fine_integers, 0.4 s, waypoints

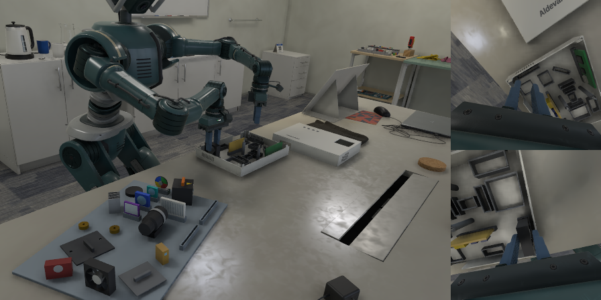R 367 5 60, 1 -1 -100, -42 -91 0, 28. L 473 242 110, 0 0 -100, 35 -94 0, 22. Base. Camera 738 -1168 578, -24 89 -40, 95 29 7
36733,511,5978,30616,-6747,221,2812,47314,24191,11020,-30902,-5649,64,2250,0,0,0

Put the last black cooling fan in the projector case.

39118,-1811,9553,30645,-6632,233,2812,47310,24161,11027,-30937,-5633,54,2250,-4,-5,0
